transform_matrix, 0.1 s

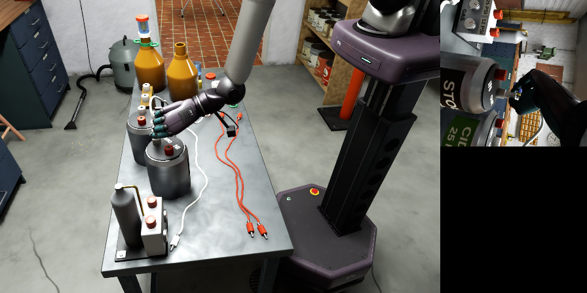R 706 -17 205, 60 -57 -56, 74 66 11, 1, tips 13 38 122, 15 63 126, 7 45 63, -10 43 56, -22 42 51. Base. Camera 755 671 726, -24 -72 -65, -95 32 0
matrix: -0.306 0.742 0.596 0.706 0.484 0.660 -0.575 -0.017 -0.820 0.112 -0.561 0.205; gripper: 0.001; thumb: 0.013 0.038 0.122; index: 0.015 0.063 0.126; middle: 0.007 0.045 0.063; ring: -0.010 0.043 0.056; little: -0.022 0.042 0.051
base: 0.000 0.000 0.000

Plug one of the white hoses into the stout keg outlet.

matrix: -0.369 0.753 0.545 0.709 0.437 0.658 -0.613 -0.019 -0.820 0.012 -0.572 0.205; gripper: 0.000; thumb: 0.020 0.066 0.108; index: 0.023 0.027 0.108; middle: 0.007 0.045 0.062; ring: -0.010 0.043 0.055
base: 0.000 0.000 -0.001
